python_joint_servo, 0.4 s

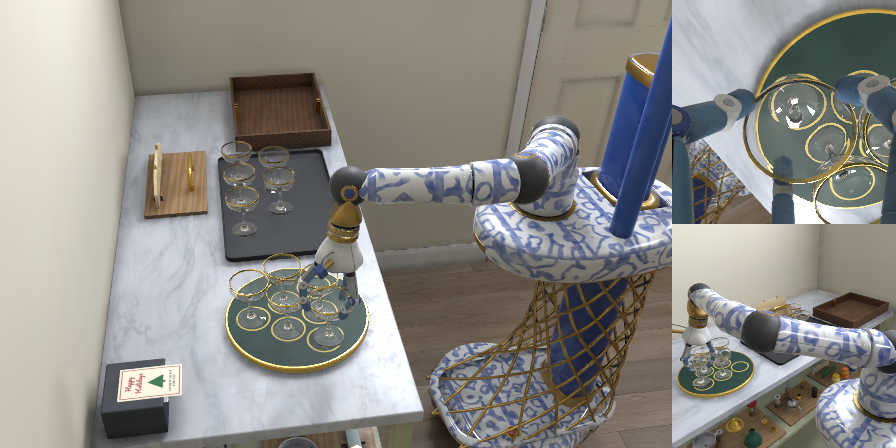R joints -55 74 -82 71 85 82 53, 639 238 134, 16 18 -97, 36 -93 -11, 70, tips 0 -32 146, 43 24 147, -43 23 147. Torso joints 587. Camera 924 1262 1135, -22 -77 -60, -96 26 1
arm.servo_j([-0.956, 1.287, -1.440, 1.247, 1.483, 1.433, 0.925])
arm.gripper.move(0.070)
arm.move_thumb(0.000, -0.032, 0.146)
arm.move_index(0.043, 0.024, 0.147)
arm.move_middle(-0.043, 0.023, 0.147)
torso.move(0.587)

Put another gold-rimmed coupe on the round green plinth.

arm.servo_j([-0.952, 1.289, -1.436, 1.250, 1.486, 1.426, 0.919])
arm.gripper.move(0.055)
arm.move_thumb(0.000, -0.026, 0.144)
arm.move_index(0.029, 0.018, 0.145)
arm.move_middle(-0.029, 0.017, 0.145)
